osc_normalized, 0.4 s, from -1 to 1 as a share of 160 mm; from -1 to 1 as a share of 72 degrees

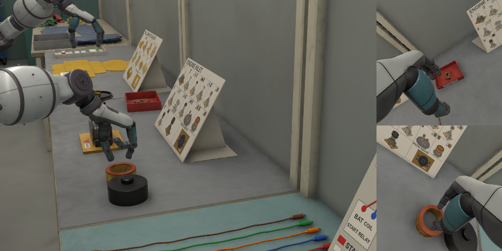R 598 -441 85, 0 1 -100, 100 -4 0, 17, tips 21 32 154, 23 86 156, 8 54 97. L 615 337 305, 0 0 -100, -100 5 1, 80, tips 21 -8 153, 34 -108 155, 9 -108 154. Base. Camera 382 -1827 628, 28 91 -31, 95 -31 -3

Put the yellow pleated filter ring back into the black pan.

[0.000, 0.000, 0.000, 0.000, 0.000, 0.000, -1.00, 0.006, -0.229, -0.024, 0.065, 0.207, -0.024, 0.007, 0.457, 0.287, 0.000, 0.000, 0.000, 0.000, 0.000, 0.000, -0.34, 0.000, 0.000, 0.000, 0.000, 0.000, 0.000, 0.000, 0.000, 0.000, 0.000, 0.000, 0.000]
